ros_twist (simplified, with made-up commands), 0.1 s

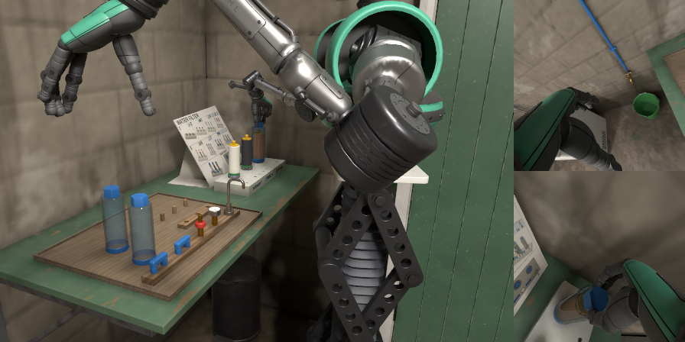R 298 -781 217, 1 0 -100, -33 -94 0, 32, tips 13 24 124, 24 70 125, 7 71 125, -10 40 60, -21 40 54. L 417 426 462, 0 0 -100, -100 0 0, 96, tips 15 12 123, 21 -106 124, 4 -106 125, -13 -107 122, -28 -104 102. Base. Camera 173 944 542, 7 -95 -30, -100 -8 1

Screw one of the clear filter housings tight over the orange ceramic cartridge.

right_twist: {linear: {x: 0.000, y: 0.000, z: 0.000}, angular: {x: 0.00, y: 0.00, z: 0.00}}
right_gripper: {position: 0.018}
right_thumb: {thumb_x: -0.013, thumb_y: -0.089, thumb_z: 0.020}
right_index: {index_x: 0.009, index_y: 0.060, index_z: 0.010}
right_middle: {middle_x: -0.009, middle_y: 0.041, middle_z: 0.010}
right_ring: {ring_x: 0.001, ring_y: 0.000, ring_z: 0.017}
right_little: {little_x: 0.000, little_y: 0.000, little_z: 0.000}
left_twist: {linear: {x: 0.000, y: 0.000, z: 0.000}, angular: {x: 0.00, y: 0.00, z: 0.00}}
left_gripper: {position: 0.096}
left_thumb: {thumb_x: 0.000, thumb_y: 0.000, thumb_z: 0.000}
left_index: {index_x: 0.000, index_y: 0.000, index_z: 0.000}
left_middle: {middle_x: 0.000, middle_y: 0.000, middle_z: 0.000}
left_ring: {ring_x: 0.000, ring_y: 0.000, ring_z: 0.000}
left_little: {little_x: 0.000, little_y: 0.000, little_z: 0.000}
cmd_vel: {linear: {x: 0.000, y: 0.000}, angular: {z: 0.00}}
